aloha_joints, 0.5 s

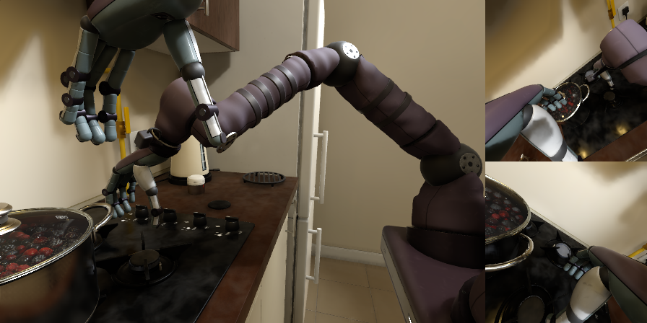R joints -22 49 19 87 -79 50 89, 692 125 93, 3 6 -100, 100 -9 3, 84, tips 15 -6 140, 21 94 141, 4 92 141, -12 89 136, -27 91 121. L joints -19 -11 -7 111 -33 49 19, 507 301 283, 0 0 -100, -100 0 0, 114, tips 15 24 137, 21 -109 141, 4 -109 141, -13 -110 136, -28 -111 118. Torso joints 501. Camera 336 550 314, 29 -93 -21, -95 -30 0
[-0.323, -0.195, -0.127, 1.945, -0.570, 0.850, 0.336, 1.00, 0.015, 0.024, 0.137, 0.021, -0.109, 0.141, 0.004, -0.109, 0.141, -0.013, -0.110, 0.136, -0.028, -0.111, 0.118, -0.383, 0.860, 0.340, 1.511, -1.372, 0.869, 1.545, 0.74, 0.015, -0.006, 0.140, 0.021, 0.094, 0.141, 0.004, 0.092, 0.141, -0.012, 0.089, 0.136, -0.027, 0.091, 0.121, 0.501]

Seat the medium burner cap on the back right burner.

[-0.323, -0.195, -0.127, 1.945, -0.570, 0.850, 0.336, 1.00, 0.015, 0.024, 0.137, 0.021, -0.109, 0.141, 0.004, -0.109, 0.141, -0.013, -0.110, 0.136, -0.028, -0.111, 0.118, -0.380, 0.888, 0.275, 1.459, -1.432, 0.824, 1.823, 0.39, 0.015, 0.012, 0.140, 0.021, 0.070, 0.141, 0.004, 0.069, 0.141, -0.012, 0.065, 0.136, -0.027, 0.068, 0.121, 0.501]
